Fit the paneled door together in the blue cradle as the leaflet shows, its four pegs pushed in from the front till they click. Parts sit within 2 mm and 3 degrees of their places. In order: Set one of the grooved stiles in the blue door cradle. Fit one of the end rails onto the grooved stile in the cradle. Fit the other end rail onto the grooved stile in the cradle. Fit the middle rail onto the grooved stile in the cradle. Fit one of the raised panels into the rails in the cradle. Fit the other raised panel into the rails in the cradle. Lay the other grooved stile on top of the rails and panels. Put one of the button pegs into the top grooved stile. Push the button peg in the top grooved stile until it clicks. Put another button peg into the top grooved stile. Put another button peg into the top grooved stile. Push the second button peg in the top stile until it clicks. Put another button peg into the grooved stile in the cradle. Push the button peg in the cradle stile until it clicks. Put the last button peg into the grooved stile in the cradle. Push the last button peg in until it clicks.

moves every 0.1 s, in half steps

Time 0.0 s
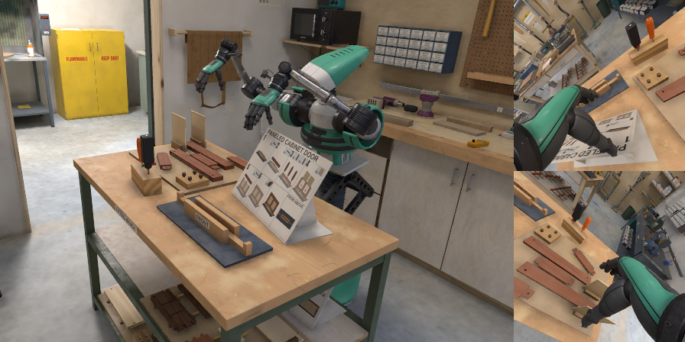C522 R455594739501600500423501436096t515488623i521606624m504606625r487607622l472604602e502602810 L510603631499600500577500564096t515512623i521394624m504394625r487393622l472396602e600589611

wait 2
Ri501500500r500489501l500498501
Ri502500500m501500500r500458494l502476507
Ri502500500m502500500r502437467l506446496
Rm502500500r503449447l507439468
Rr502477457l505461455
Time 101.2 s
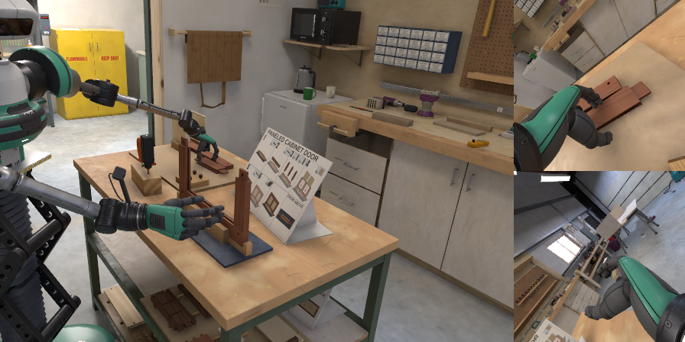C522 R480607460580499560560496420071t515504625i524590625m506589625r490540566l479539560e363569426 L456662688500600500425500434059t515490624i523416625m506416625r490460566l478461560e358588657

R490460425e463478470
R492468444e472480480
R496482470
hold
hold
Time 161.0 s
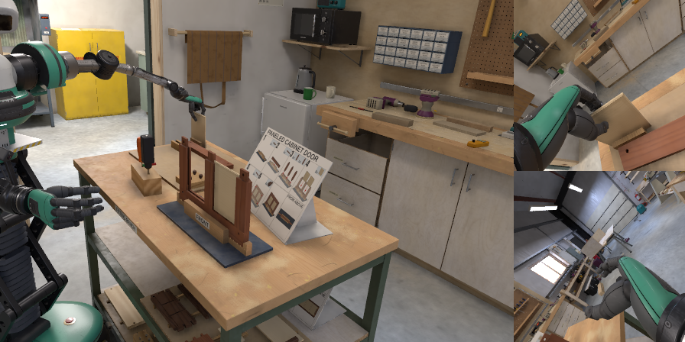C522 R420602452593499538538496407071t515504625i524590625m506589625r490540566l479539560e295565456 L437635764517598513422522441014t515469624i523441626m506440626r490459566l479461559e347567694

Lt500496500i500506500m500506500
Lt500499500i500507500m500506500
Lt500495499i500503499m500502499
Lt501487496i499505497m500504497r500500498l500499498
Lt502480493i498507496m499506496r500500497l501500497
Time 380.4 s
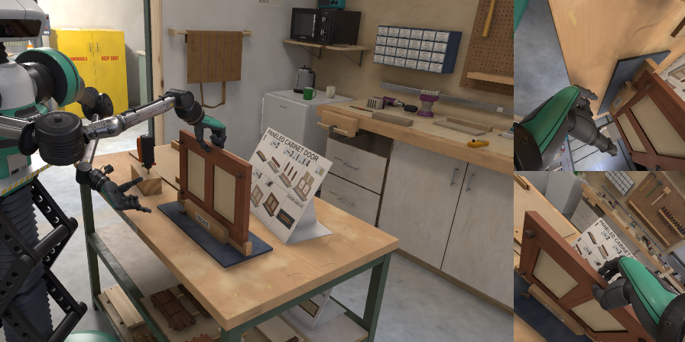C522 R472607555509599509564487576012t521544619i523573625m502569624r490540566l479539560e399574467 L417653565594474478476404512067t515511624i515401625m506456574r490459566l479461560e353600647

R500500500 L506498500480488505500t500487501i500512500
Rt500499500i500502500m500502500 L506496500474484505500t500490500i500510500
Rt500499500i500502500m500502500 L508494499470482504500i500512500
Rt499495501i500504500m500504500 L508496499468482506500t500496498i500512500
Rt496482503i500505500m501505500 L508496499467482507500t500491500i500511500
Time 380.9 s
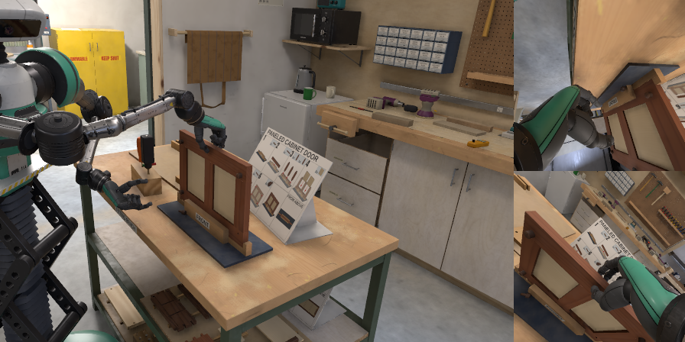C522 R472607555509599509564487576018t522541619i523576625m503572624r490540566l479539560e399574468 L419652566597475495477407529043t515497625i515420626m506456574r490459566l479461560e353603645

Rt495481504i501503500m503504501 L509496501466482505500t500489500i500512500
Ri501500500m503501501 L509496501466482505500t500489500i500512500
Rt497493502i501497500m502498501 L509496501468482505500t500490500i500506500e504508492
Rt498496501i500496500 L506498500467482503500t500490500i500506500e504508492
Ri500495500 L506498500465482503500t500489500
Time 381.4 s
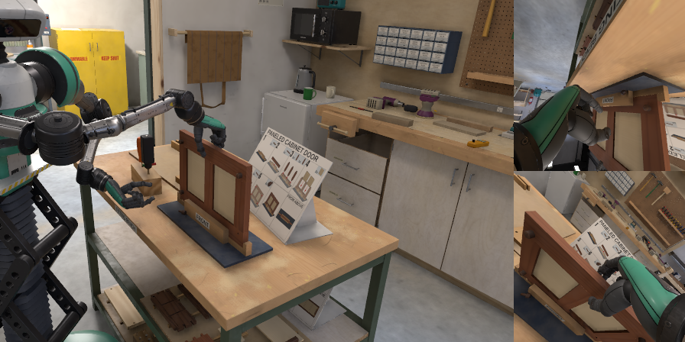C522 R472607555509599509564487576040t516521624i524578625m506575626r490540566l479539560e399574468 L421652567596482520474421555020t515480625i516435626m506456574r490459566l479461560e353606643

L506498500466482505500t500489500
L506500498468482505500t500493498i501509497r500500499l500500499
L506500500467482503500t500499500i500500499r500501500l500499500
L506500500465482503500t500499500i500500499l500499500
R498488501 L506498500465482503500t500489498i501508498m500500498r500500498l500500499
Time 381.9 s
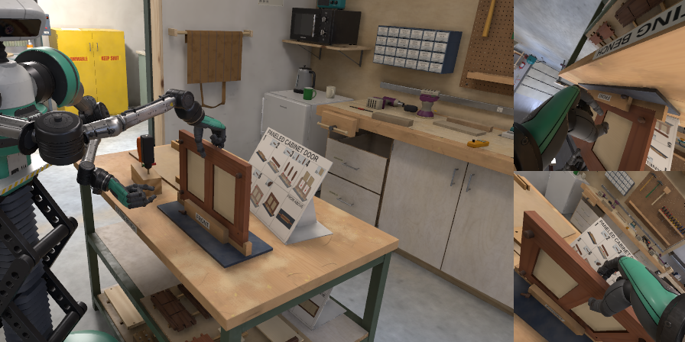C522 R472607555509599509564487576039t515520624i524574625m506574626r490540566l479539560e399574468 L423652568592496540466440572008t515471624i516440624m506456574r490460566l479460559e352609641

R498472501 L504500499467482503500t502478493i503519493m500500497r500500497l500500497
R497458499501502502500 L504500501467482503500t502477491i503521491m500500497r500500497
R497452497501504504500 L504500501467482503500t499508502i498489503m500500502r500500502l500500501
R492452496502506512500 L504500499466482501500t499509503i497488504r500500502
R487458494504510518500 L504500499466482501500
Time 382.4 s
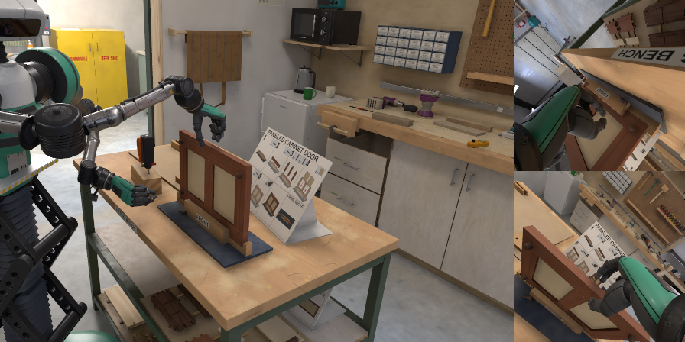C522 R471597554505599510567489574039t515520624i524574625m506574626r490540566l479539560e400570468 L424653569584512554454464581000t515465623i519442625m506456574r490460565l479461559e350612639

R484466491506516523500 L506500498466482501500i497495501r500500501
R483476487506518530500 L506502498466482501500
R482480485506520532500 L504502499466482501500i499499500
R482486483506520532500 L504500499466482501500i499500500
R483492482506520532500 L504500499466482501500
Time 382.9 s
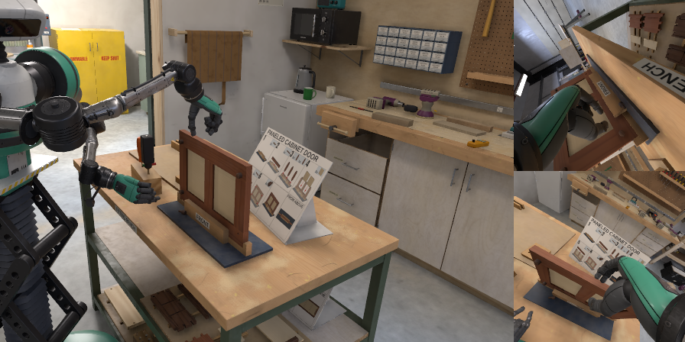C522 R465590551482597517579504561039t515520624i524574625m506574626r490540566l479539560e400567468 L425654569574531560440489579007t515469624i516438626m506456574r490460566l478461559e348615636

R485496482506520532500 L504502499466482501500e497510492
R487500479506520532500 L504502499468482498500
R489504479506520532500e499500490 L506500498468482498500
R489508479506520532500e498500488 L506500500466480501500
R488510477506520532500 L504500501466480499500
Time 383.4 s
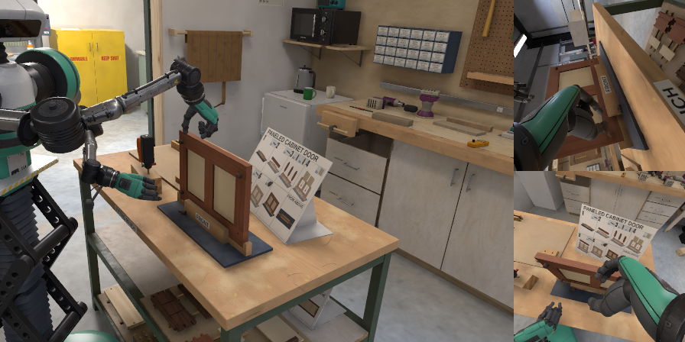C522 R461590546459587528585525547039t515520624i524574625m506574626r490540566l479539560e400567466 L426655568563550559427513567007t515469624i515438626m506456574r490460566l478461559e347617634

R488512477508518531500 L504502499468480498500
R489516479508518531500 L504502499468480498500
R490518478506520532500 L504500499468480498500
R490520478506520532500 L504502499468480498500
R489522479506518532500 L504502501467480496500
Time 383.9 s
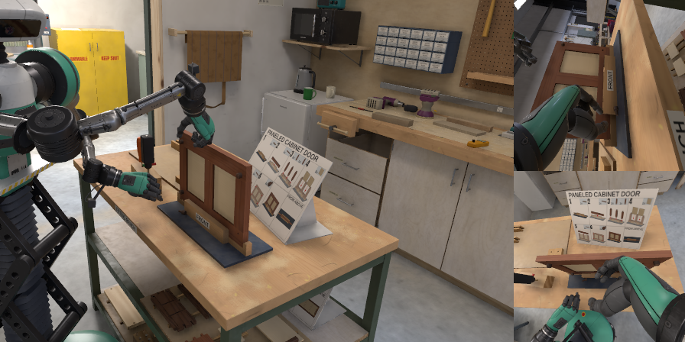C522 R457594541442570543582547534039t515520624i524574625m506574626r490540566l479539560e399571463 L427656568554567552417532546007t515469624i515438626m506456574r490460566l478461559e343620631

R489522480506518532500 L505500503469480496500
R490522482506520532500 L505500503469480496500e493506492
R490524482508520531500 L505500503469480496500
R489526485509518533500 L504500501469480496500
R487528486507518533500 L504502501467478496500
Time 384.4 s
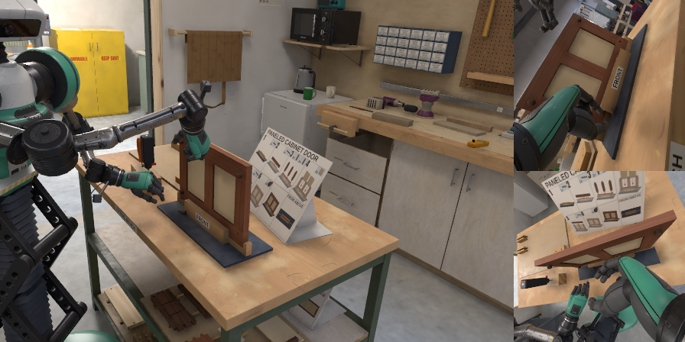C522 R454599537434550557571566525039t515520624i524574625m506574626r490540566l479539560e397578459 L428657568549577541413544521007t515469624i515438626m506456574r490460566l478461559e340623628

R487530487506518532500 L506500504469478496500
R487530487506518532500 L506500504469478496500
R487530492506518532500 L506500504468478494500
R485532494506518532500 L504502505470478493500
R485536494506518532500e487526486 L504502505470478493500
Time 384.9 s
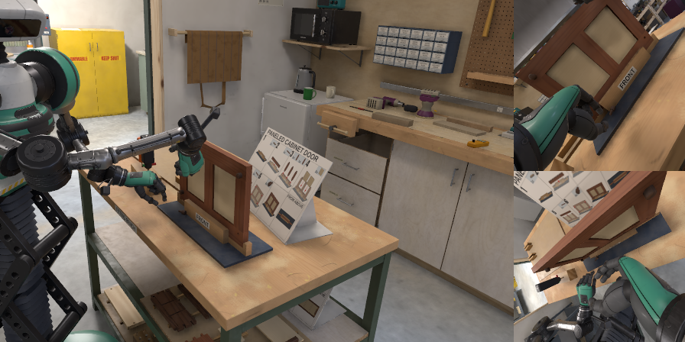C522 R450607534434524572550585518039t515520624i524574625m506574626r490540566l479539560e394586456 L429658568545586524414549486007t515469624i515438626m506456574r490460566l478461559e336625624

R484536497507518533500 L504500507470478493500
R485538499507518533500 L504500507470478493500
R485540501506518532500 L505500509470476493500e489508487
R486544503506520532500 L503500509470476493500
R484546503506520532500 L503500509472476493500
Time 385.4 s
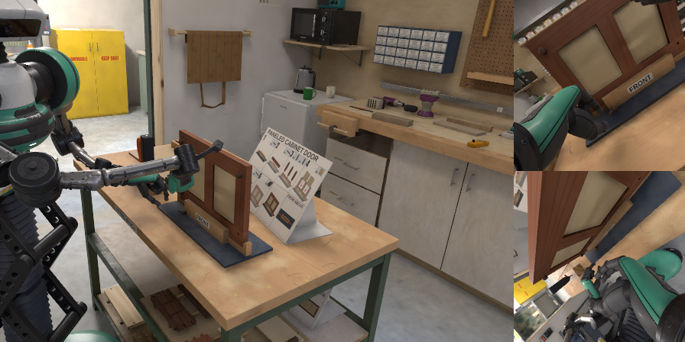C522 R447617535444500583526595517039t515520624i524574625m506574626r490540566l479539560e390595453 L431658570547587510424546455007t515469624i515438626m506456574r490460566l478461559e333627620

R484550503506518532500 L503502509472476493500
R484552501508518531500 L504502511472476493500
R486556503508520531500 L504502513471476491500
R486558503508520531500 L503500514471476491500
R485560501508520531500 L503500514473474490500
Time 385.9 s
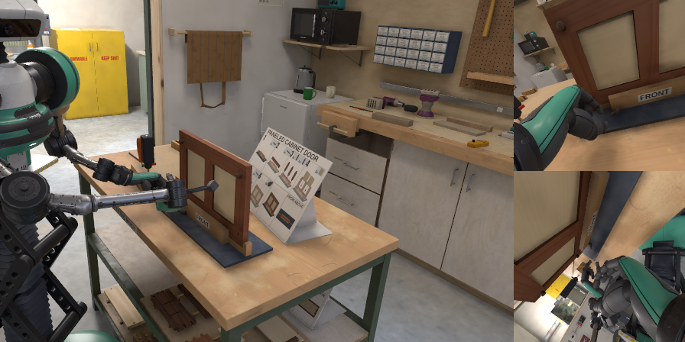C522 R444630536463480591500598522039t515520624i524574625m506574626r490540566l479539560e383605452 L432659573554584497440536428007t515469624i515438626m506456574r490460566l478461559e328629614

R487562498508520531500 L504500513473474490500
R488566496508520531500 L504502513475474489500e493508479
R489566498508518531500e477528508 L506502513476474491500
R489562499510518528500e480524509 L510504511478478491500
R491554503508516525500 L513506508480482492500
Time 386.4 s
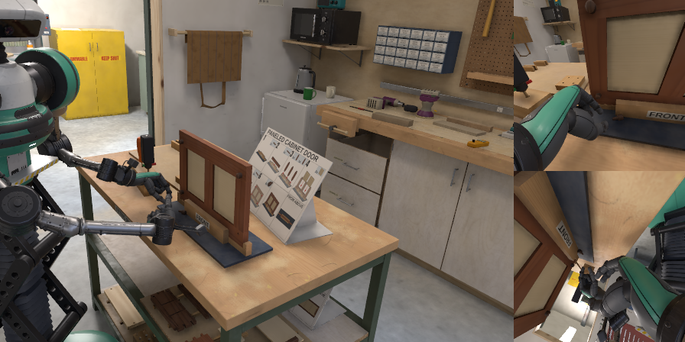C522 R441647535488465593478592532039t515520624i524574625m506574626r490540566l479539560e376614454 L434659576562578492462521410007t515469624i515438626m506456574r490460566l478461559e326631608

R492540507506512519500 L515514506487486494500
R495524510503510514500 L517520501493492498500
R496510508501506508500 L518520498496496499500
R499502503 L516516499
L510510499
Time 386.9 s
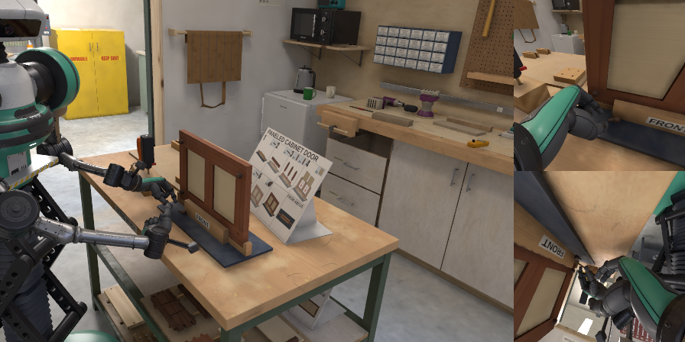C522 R440653537499462592470588536039t515520624i524574625m506574626r490540566l479539560e374617456 L438663577565575491469515406007t515469624i515438626m506456574r490460566l478461559e328633604

hold
hold
hold
L500502500
L504504501498500501500
L508506499496502501500
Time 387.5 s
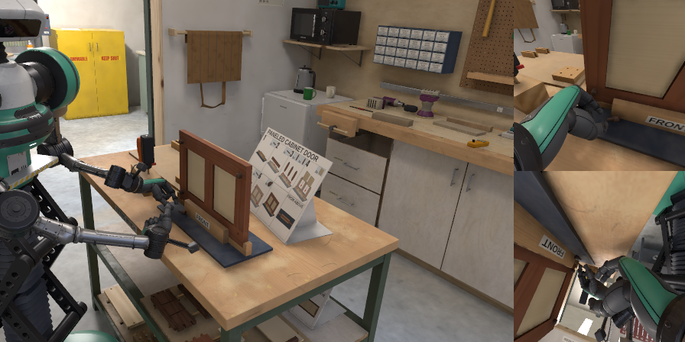C522 R441653537498462592470588536039t515520624i524574625m506574626r490540566l479539560e374617456 L439665576565575490469515406007t515469624i515438626m506456574r490460566l478461559e328633604

R500500500 L509508501496502501500
L507508502496502501500
L506508500496502501500
L508508499496502501500
L508508499496502501500
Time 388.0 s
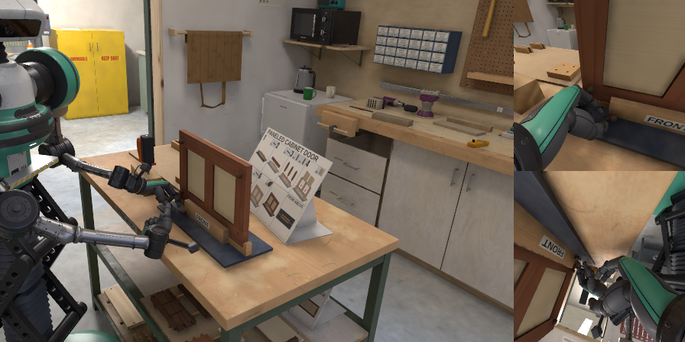C522 R441653537498462592470588536039t515520624i524574625m506574626r490540566l479539560e374617456 L442667576564576486467511406007t515469624i515438626m506456574r490460566l478461559e330633604

L508508499
L506508500498500501500
L506508500498500501500
L508508497
L508506497
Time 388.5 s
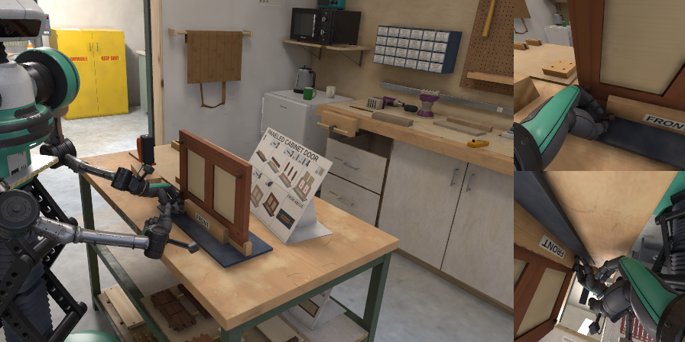C522 R441653537498462592470588536039t515520624i524574625m506574626r490540566l479539560e374617456 L443669576563576485467509406007t515469624i515438626m506456574r490460566l478461559e331634603

L506504498
L502504499
L498500501t499501500
hold
Lt498502500
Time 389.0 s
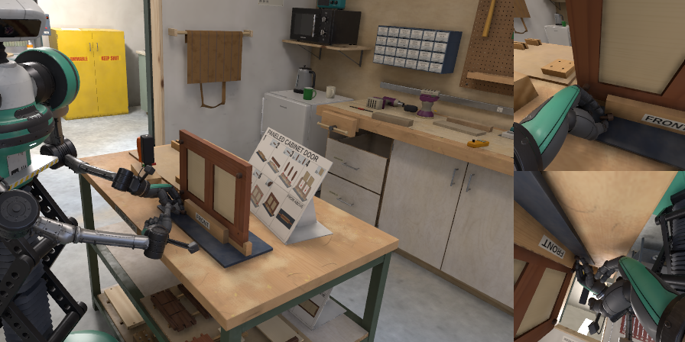C522 R441653537498462592470588536039t515520624i524574625m506574626r490540566l479539560e374617456 L444669576563576484467509406006t516468624i515438626m506456574r490460566l478461559e331634603

hold
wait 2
L498500501494500502500
L499500498489500504500t498501501
L499500498
hold
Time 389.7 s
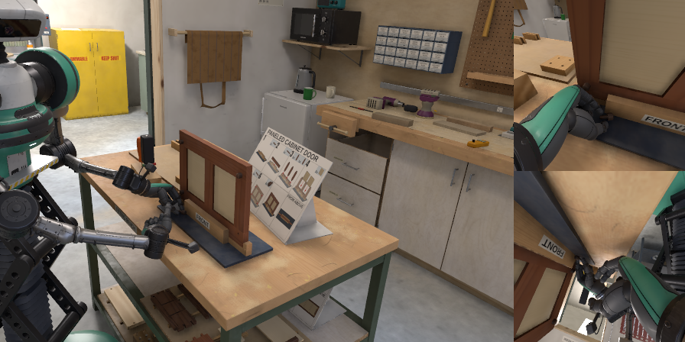C522 R441653537498462592470588536039t515520624i524574625m506574626r490540566l479539560e374617456 L444669576562576481467504406006t515468625i515438626m506456574r490460566l478461559e331634603

hold
hold
Lt498502500
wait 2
Lt499494500i500505500
Lt500494500
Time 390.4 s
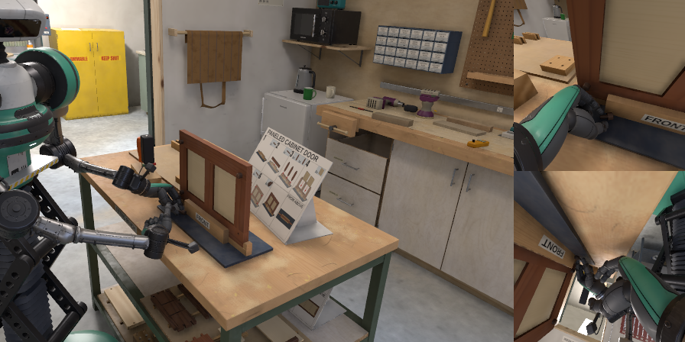C522 R441653537498462592470588536039t515520624i524574625m506574626r490540566l479539560e374617456 L444669576562576481466504406006t515468625i515439626m506456574r490460566l478461559e331634603

Lt500494500i501506500
L501500502t500494500i501506500
Lt500494500i501506500
Lt500496498i501504498
Lt500492496i501508496m500500497r500500498l500500498
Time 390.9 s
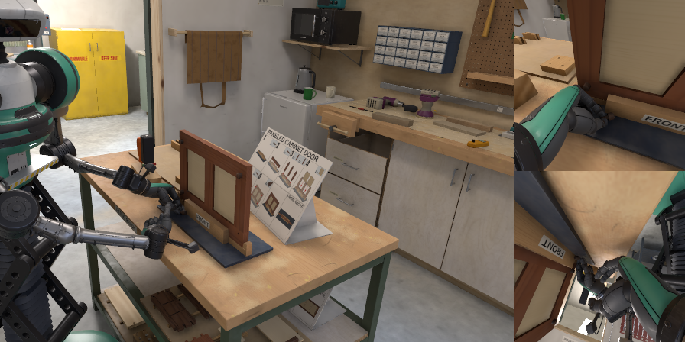C522 R441653537498462592470588536039t515520624i524574625m506574626r490540566l479539560e374617456 L444669576562576481466504406000t515462625i516445626m506456574r490460566l478461559e331634603

Lr500500497
Lt500492498i500506498m500500497l501500497
Lt500496500i500503500m500500497r500500497
Lm500500497l500499498
Lt500497499m500500497r500499498
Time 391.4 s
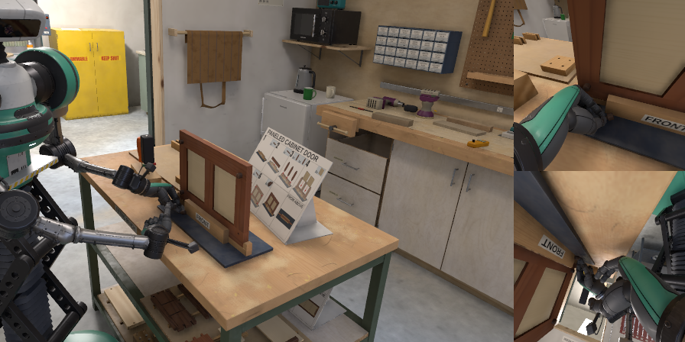C522 R440653537498462592470588536039t515520624i524574625m506574626r490540566l479539560e374617456 L444669576562576481466504406000t515458624i517448625m506456570r490460562l479460556e331634603

Lt500496499i501504499
Lt500497499i500503499
Lt500503500i500497500m500500502r500500502l500500501
Lt500509500i499491500m500500505l500500502
Lt499511500i498489500m500500502
Lt499510501i498489501m500500502r500500502l500500502
Lt500504500i499495500m500500502
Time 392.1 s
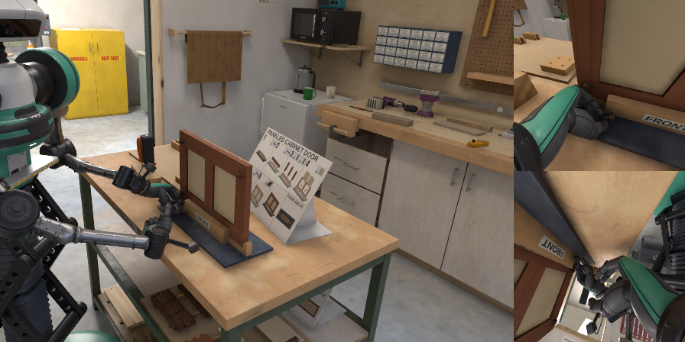C522 R441653537498462592470588536039t515520624i524574625m506574626r490540566l479539560e374617456 L444669576562576481466504406005t515468624i515439625m506456571r490460563l478460557e331634603

Lt500502500i500498500r500500502
Lm500500502r500500502l501501502
hold
Ll500501501
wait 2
L501500497490502497500
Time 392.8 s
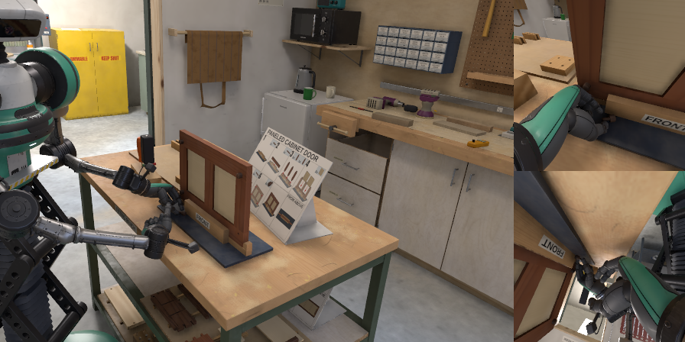C522 R441653537498462592470588536039t515520624i524574625m506574626r490540566l479539560e374617456 L444669576562576481466504406008t515470624i516437625m506456574r490460566l478461559e331634603

L503500495481502494500l501500500
L503504497480500492500
L501506497484500495500
L501506497490500497500
hold
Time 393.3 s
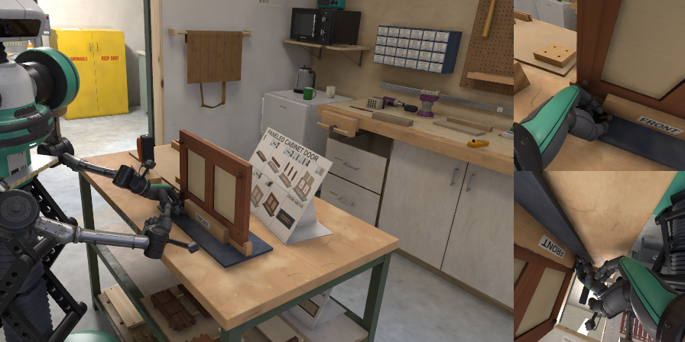C522 R440653537498462592470588536039t515520624i524574625m506574626r490540566l479539560e374617456 L445670574566569470466492406008t515470624i516437625m506456574r490460566l479461559e329633604

hold
L499502498t500498500i499500500
L499500498502500499500t500497500i500501500
Lt501485496i502514496m500500498r500500498l500500498
L499502498t503472488i505527488m500500497r500500497
Lt504467483i506531483m500500497l500500497
